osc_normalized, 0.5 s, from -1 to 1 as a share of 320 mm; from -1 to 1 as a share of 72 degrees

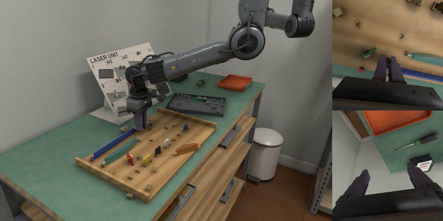R 397 -401 203, 48 -1 -88, 1 100 0, 94. L 334 426 42, 0 0 -100, -18 98 0, 13. Base. Camera -256 975 499, 58 -69 -44, -76 -64 0

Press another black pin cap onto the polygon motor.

[0.000, 0.000, 0.000, 0.000, 0.000, 0.000, -1.00, 0.022, -0.237, 0.090, 0.003, -0.003, 0.034, 1.00, 0.000, 0.000, 0.000]
